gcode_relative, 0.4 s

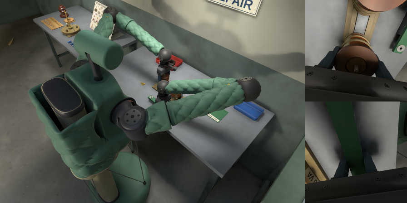R 441 -58 15, 0 0 -100, -100 -2 0, 32. L 589 87 111, 0 0 -100, -100 -2 0, 77. Base. Camera -223 -705 1092, 45 51 -74, 74 -67 -1

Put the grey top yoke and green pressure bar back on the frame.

T1 G91 G1 X-0.2 Y-0.2 Z-0.2 A0.0 B0.0 C0.0 S21.9
T2 G91 G1 X0.3 Y-0.3 Z-0.8 A0.3 B-0.3 C0.0 S94.2
